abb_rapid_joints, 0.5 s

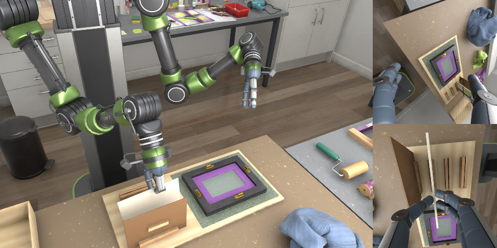R joints -32 30 94 -16 -90 -158, 585 69 158, -5 0 -100, -99 -9 5, 1, tips 0 -10 146, 12 8 147, -12 8 147. L joints 70 6 124 79 -106 128, 365 490 204, 48 -22 -85, 77 -36 53, 126, tips 0 75 145, 12 -74 147, -12 -74 147. Torso joints 550. Base. Camera 1157 -65 809, -75 29 -60, 35 94 1
T_ROB_R: MoveAbsJ [-32.4,30.1,93.7,-15.7,-89.7,-157.6], vmax, fine, tool0;
T_ROB_R: g_MoveTo 1.4;
T_ROB_R: Set_thumb [0.0,-10.4,145.7];
T_ROB_R: Set_index [11.5,8.1,147.3];
T_ROB_R: Set_middle [-11.5,8.2,146.9];
T_ROB_L: MoveAbsJ [70.5,6.4,124.3,79.3,-105.6,128.2], vmax, fine, tool0;
T_ROB_L: g_MoveTo 126.1;
T_ROB_L: Set_thumb [0.0,75.2,145.4];
T_ROB_L: Set_index [11.5,-74.1,146.5];
T_ROB_L: Set_middle [-11.5,-74.1,146.5];
Set_torso [549.8];
Set_base [0.0,0.0,0.0];

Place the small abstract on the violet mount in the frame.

T_ROB_R: MoveAbsJ [-44.7,32.7,91.6,-27.4,-86.0,-148.3], vmax, fine, tool0;
T_ROB_R: g_MoveTo 0.4;
T_ROB_R: Set_thumb [0.0,15.3,129.9];
T_ROB_R: Set_index [11.5,-13.0,136.4];
T_ROB_R: Set_middle [-11.5,-12.1,136.3];
Set_base [0.1,0.1,0.0];
